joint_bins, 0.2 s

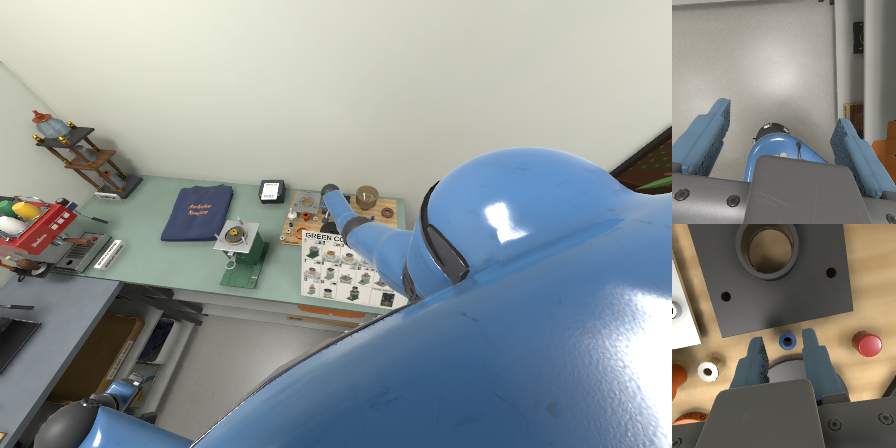R joints 20 36 35 -9 -57 30, 622 -449 858, 19 -21 -96, -73 -68 1, 34. L joints 30 -11 128 0 -96 0, 375 387 1013, 29 18 -94, 50 -86 -1, 94. Torso joints 814. Base. Head -38 55. Camera 87 -45 1729, 45 -35 -82, -62 -79 0

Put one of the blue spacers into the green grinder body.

128 134 106 127 145 131 91 128 128 128 128 128 128 255 128 128 128 128 128 128
